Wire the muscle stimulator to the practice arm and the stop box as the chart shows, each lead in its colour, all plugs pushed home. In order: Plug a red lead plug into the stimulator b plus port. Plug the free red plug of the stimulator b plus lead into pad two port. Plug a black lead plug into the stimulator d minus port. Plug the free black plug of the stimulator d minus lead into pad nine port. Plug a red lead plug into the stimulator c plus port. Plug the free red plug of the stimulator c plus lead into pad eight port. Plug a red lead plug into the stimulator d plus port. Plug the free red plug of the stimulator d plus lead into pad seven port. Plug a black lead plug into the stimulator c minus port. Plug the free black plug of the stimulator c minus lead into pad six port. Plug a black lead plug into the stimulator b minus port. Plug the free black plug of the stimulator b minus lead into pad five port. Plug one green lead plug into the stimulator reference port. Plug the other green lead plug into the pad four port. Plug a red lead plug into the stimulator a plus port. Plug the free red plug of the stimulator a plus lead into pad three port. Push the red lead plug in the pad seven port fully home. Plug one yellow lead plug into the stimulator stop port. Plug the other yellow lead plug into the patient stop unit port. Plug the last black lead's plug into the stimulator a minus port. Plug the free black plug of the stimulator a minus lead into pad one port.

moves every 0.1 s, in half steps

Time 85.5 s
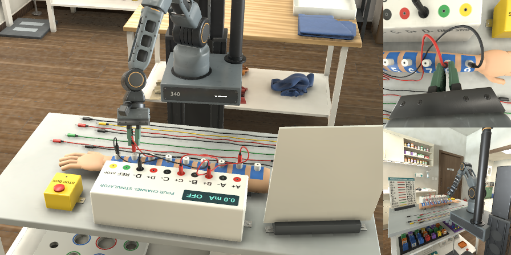C533 R454732577500584446400500500010e478632660

R500516500
R500516500
R500518502
R500522502
R500526502
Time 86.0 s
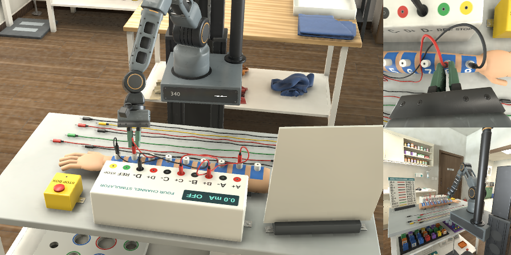C533 R454734577500583445400500500010e478633659

R500530502
R500532502
R500526500
R500530500
R500530502
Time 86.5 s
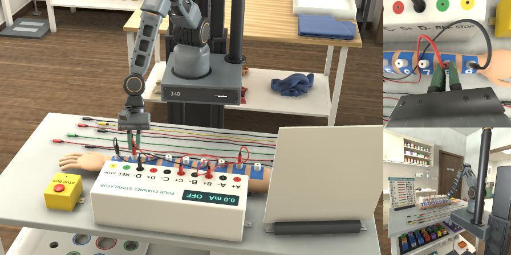C533 R454737577500583444400500500011e477634658

R500498500502500500500
hold
hold
hold
hold
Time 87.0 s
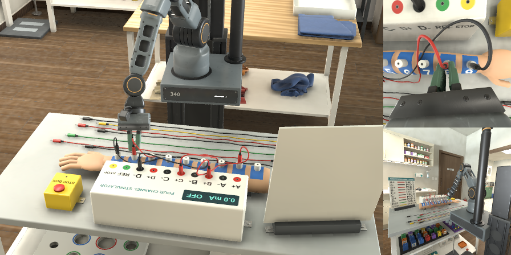C533 R454737577500584445400500500010e477634658

hold
R498498502502500500500
hold
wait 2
R500500500
hold
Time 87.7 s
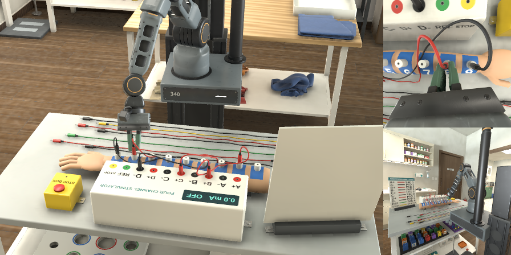C533 R454737577501584446400500500010e477634658

hold
hold
R500500500500500500510
hold
hold
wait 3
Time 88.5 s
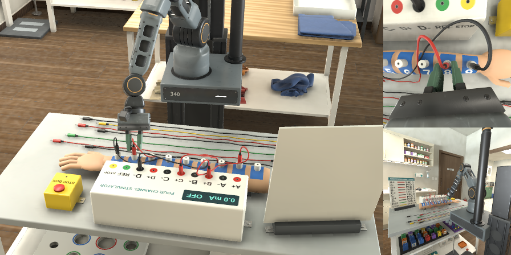C533 R454737577500584446400500500020e477634658

R499490504
R498470514
R500456522503498504500
R500460520507494507500
R497470517512490508500
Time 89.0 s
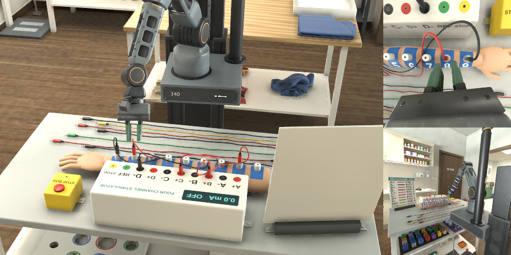C533 R454729581499585448400498498020e479629663

R493474516514490510500
R490472522514488512524
R483466531519484517500
R471466542524480520500
R459472546526478522500
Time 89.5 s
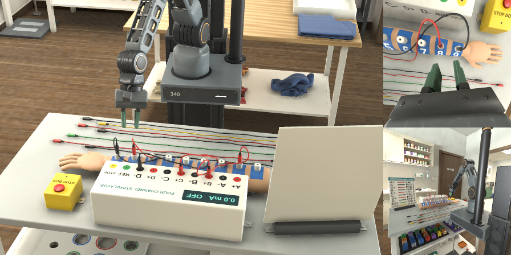C533 R449721588493592462402486483032e481625669

R453484547524480522500
R449494548524480522500
R449500546526478520500
R445504542526478520500
R444508540526480522500
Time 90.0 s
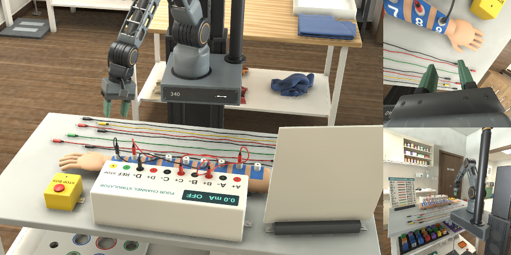C533 R436719601480596481412474460044e480624672

R444512540524480522500
R444514538524478522500
R441516537526478522500
R441518533526480522500
R442518530526480522500
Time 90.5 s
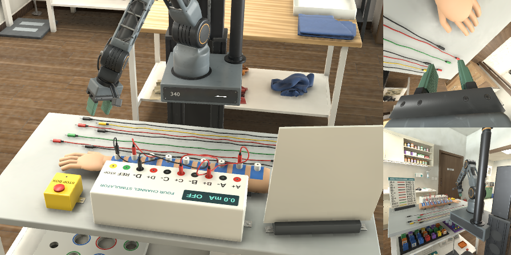C533 R420722611463593498428470438044e475627670

R442520529524478522500
R442522527524478520500
R441524525524480520500
R441526523526480522500
R441526521526478522500
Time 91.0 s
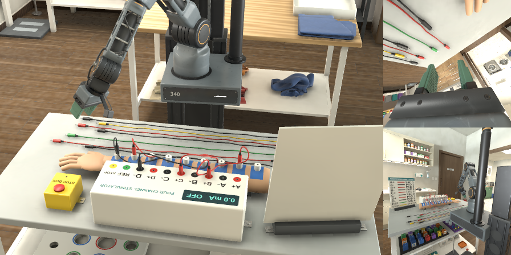C533 R404728618444583510448475419044e469632665

R442528518524478522500
R445530520524480522500
R448534517524480522500
R450538515524478520500
R452542515524478520500
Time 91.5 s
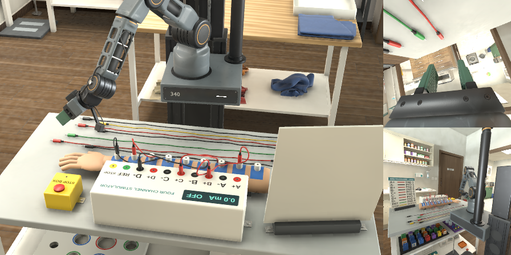C533 R389736623427567514469487406044e461641660

R459544511524480520500
R471542507522482519500
R479540506517486513500
R485534505508492509500
R490526502503496504500
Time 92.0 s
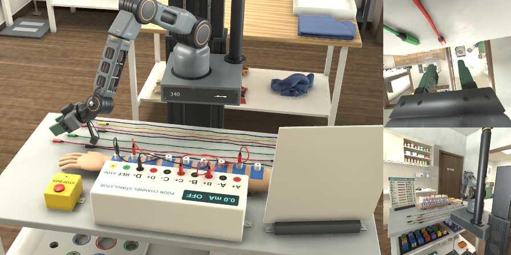C533 R381747625416553513484499401044e455651655

hold
R500504500
hold
hold
hold
R500514502500502500474
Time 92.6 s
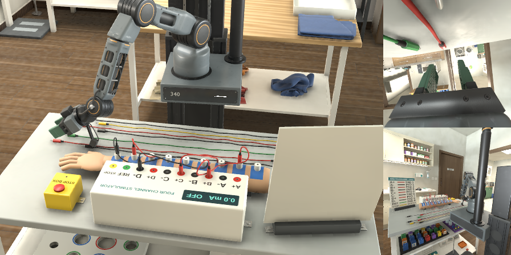C533 R380749625416553513484500401044e454653655

R498530502
R498538500500502500500
R500538500
R500530500
R500522500
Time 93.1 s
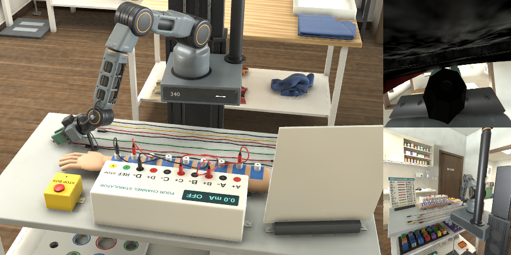C533 R380758625416553514483500401018e452660652

R500512500
R500508500500500500482
hold
hold
hold
R500508500
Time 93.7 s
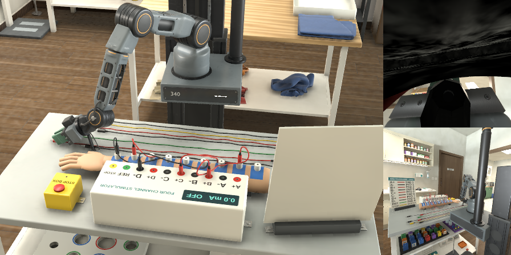C533 R380758625416552514483500401011e452661651

hold
hold
hold
R512486498500502498500
R524464496497504494500
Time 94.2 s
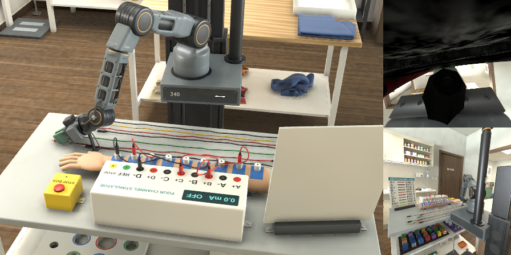C533 R382756625416553515482499402010e452659652

R535440494488510490500
R545430492481518483500
R551430489478520479500
R556432486476520480500
R560438485476522480500
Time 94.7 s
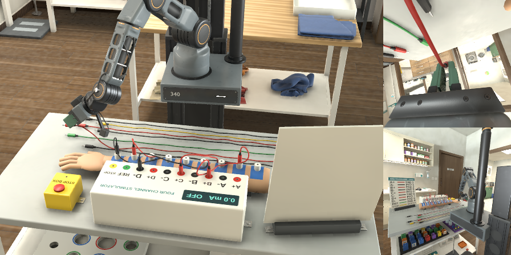C533 R395738622428568515466485407010e463642658

R564442481476522480500
R567444478476520480500
R571446477478520479500
R573450475478520478500
R574454473476520478500
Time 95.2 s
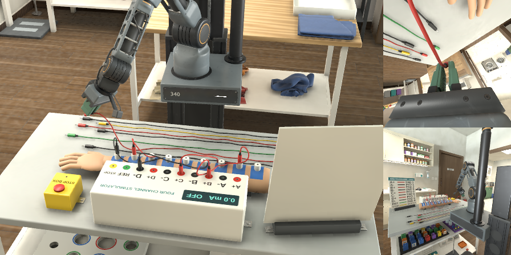C533 R414724616445583511446474420010e474629666

R576456470476522478500
R578458470476522480500
R577462466476520480500
R577464462476520478500
R575466454476520478500
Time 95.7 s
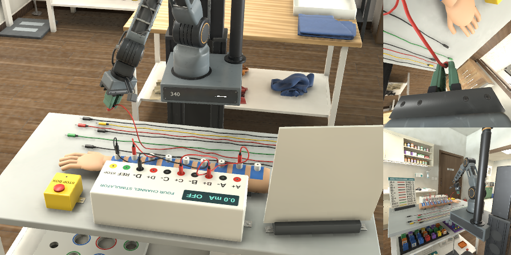C533 R435713607463593499427470439010e483623672

R572470449478520479500
R569472443478520479500
R566476436476522478500
R561482430474522478500
R558488425476520480500
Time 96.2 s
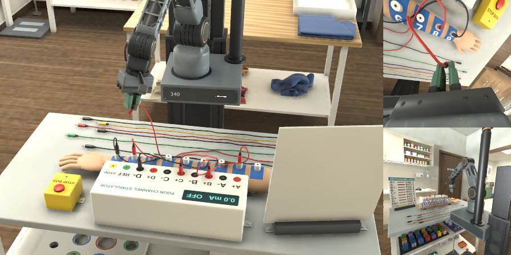C533 R452707590479597484412475461010e487623671

R551492420476520480500
R546496417476520478500
R542502413474520478500
R537506412474520480500
R535512413476520480500
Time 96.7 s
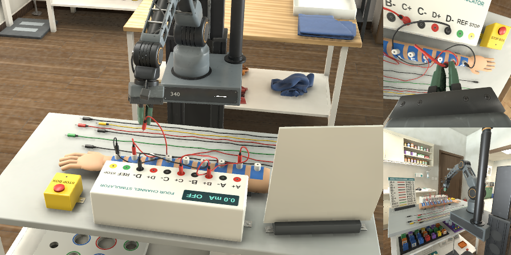C533 R464707567493594466403486482010e487628662

R534520415476520480500
R531534421474520480500
R526546430476520482500
R516552451481514487500
R505552471488508492500
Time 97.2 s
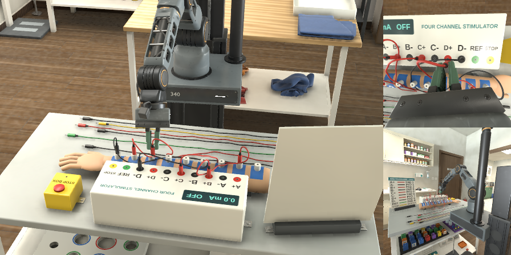C533 R471718550500586450400499499010e487638651

R502540487
R499526494
R500512498
hold
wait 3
R500502500
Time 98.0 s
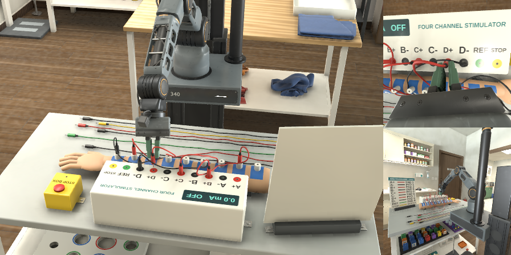C533 R471722549500586448400500500010e486641648

R500508500
R500512500
R500512500
R500510500
R500512500
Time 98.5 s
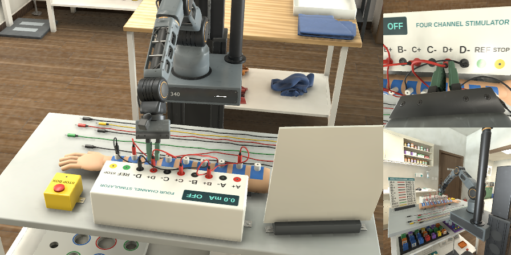C533 R471725549500586448400500500010e486642647

R500512500
R500512500
R500514500
R500518500
R500520500
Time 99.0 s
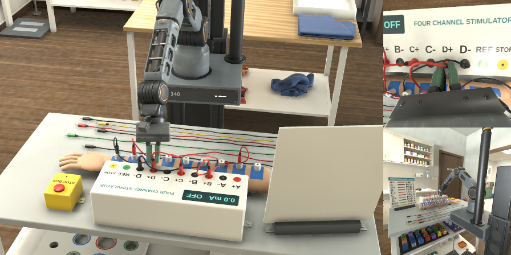C533 R471727548500585448400500500010e486643646

R500518502
R500522502
R500526502
R500530502
R500502498500500500500
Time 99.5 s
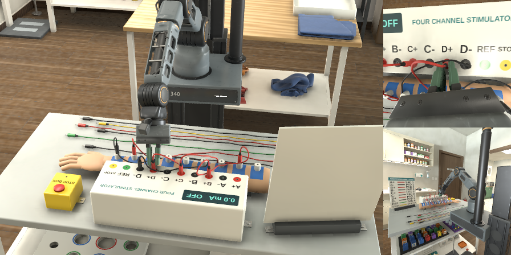C533 R471729549500584447400500500010e486643646

R500500500504500499500
hold
hold
hold
hold
R500500500502500500500
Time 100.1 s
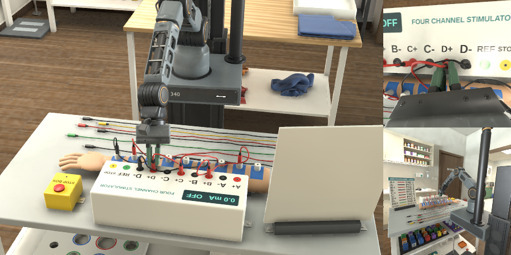C533 R471729549500585448400500500010e486643646

R500498500
hold
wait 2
R502498500500500500510
hold
hold
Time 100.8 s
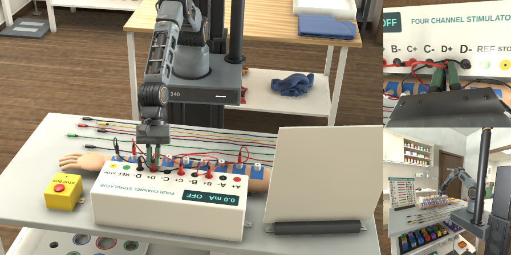C533 R471729549500586449400500500013e486644646

hold
hold
hold
R499488506
R499468516
